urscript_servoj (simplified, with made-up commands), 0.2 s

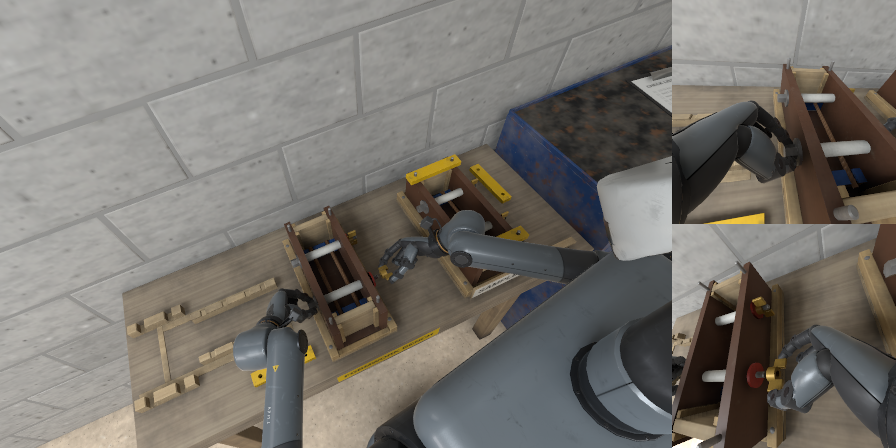R joints -7 40 -34 114 44 -43 78, 439 -91 82, -11 86 -49, 81 -21 -55, 30, tips 17 15 123, 26 79 125, 6 45 64, -14 43 56. L joints -7 33 -26 111 40 -44 40, 476 126 85, -10 -64 -76, -99 -1 13, 6, tips 17 -29 123, 24 -58 125, 6 -45 63, -14 -43 57. Torso joints 825. Base. Camera 99 185 931, 52 -23 -82, -53 -84 -10
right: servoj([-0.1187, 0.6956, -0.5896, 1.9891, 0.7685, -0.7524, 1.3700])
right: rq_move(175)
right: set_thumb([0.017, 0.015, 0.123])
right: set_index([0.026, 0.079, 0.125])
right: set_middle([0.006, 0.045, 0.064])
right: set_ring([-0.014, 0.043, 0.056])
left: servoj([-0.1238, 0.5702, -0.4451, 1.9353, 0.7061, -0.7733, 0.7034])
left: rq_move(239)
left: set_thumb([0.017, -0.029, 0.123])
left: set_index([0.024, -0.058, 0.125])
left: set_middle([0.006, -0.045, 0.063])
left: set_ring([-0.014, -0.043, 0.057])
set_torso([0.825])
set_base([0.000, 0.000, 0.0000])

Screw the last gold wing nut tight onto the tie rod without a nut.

right: servoj([-0.1038, 0.6817, -0.5976, 1.9852, 0.7581, -0.7810, 1.3925])
right: rq_move(216)
right: set_thumb([0.021, 0.036, 0.119])
right: set_index([0.024, 0.059, 0.121])
right: set_ring([-0.013, 0.043, 0.056])
left: servoj([-0.1231, 0.5696, -0.4459, 1.9325, 0.7060, -0.7723, 0.7020])
left: rq_move(255)
left: set_thumb([0.020, -0.045, 0.118])
left: set_index([0.024, -0.044, 0.119])
left: set_ring([-0.013, -0.043, 0.057])
set_base([0.000, 0.000, 0.0005])
